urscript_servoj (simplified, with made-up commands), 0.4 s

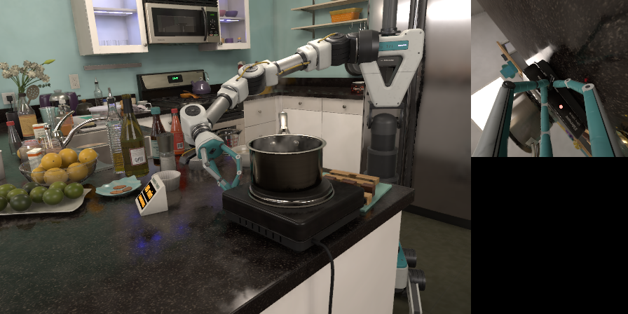R joints 69 57 -96 42 -10 52 -38, 760 -453 53, 63 59 -51, -78 48 -41, 9, tips 0 -8 197, 7 11 199, -10 -9 195. Torso joints 406. Base. Camera 1526 -219 371, -92 -27 -28, -27 96 -5
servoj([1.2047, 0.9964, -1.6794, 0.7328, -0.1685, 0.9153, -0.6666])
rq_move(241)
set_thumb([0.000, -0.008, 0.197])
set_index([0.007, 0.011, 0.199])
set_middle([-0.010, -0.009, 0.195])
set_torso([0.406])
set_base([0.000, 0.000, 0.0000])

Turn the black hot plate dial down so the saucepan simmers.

servoj([1.2060, 0.9919, -1.6846, 0.7289, -0.1729, 0.9159, -0.6620])
rq_move(234)
set_thumb([0.000, -0.011, 0.197])
set_index([0.009, 0.012, 0.199])
set_middle([-0.014, -0.006, 0.195])
set_base([0.000, 0.000, -0.0001])
